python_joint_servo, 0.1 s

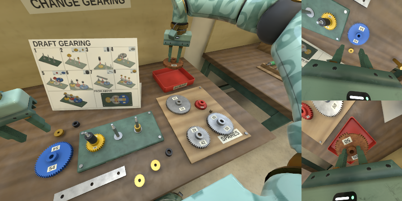R joints 129 35 -115 62 -102 107 -159, 654 -312 144, -1 0 -100, 53 85 0, 29. L joints 134 55 -105 124 -107 106 -136, 449 227 136, 1 0 -100, -18 98 0, 45. Torso joints 174. Base. Camera 218 -28 412, 62 -23 -75, -35 -94 0
right.servo_j([2.254, 0.611, -2.015, 1.090, -1.788, 1.872, -2.776])
right.gripper.move(0.029)
left.servo_j([2.340, 0.957, -1.834, 2.161, -1.866, 1.853, -2.382])
left.gripper.move(0.045)
torso.move(0.174)
base.move(0.000, 0.000, 0.000)

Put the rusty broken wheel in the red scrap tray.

right.servo_j([2.241, 0.612, -2.014, 1.081, -1.788, 1.860, -2.779])
right.gripper.move(0.017)
left.servo_j([2.340, 0.958, -1.833, 2.162, -1.867, 1.853, -2.382])
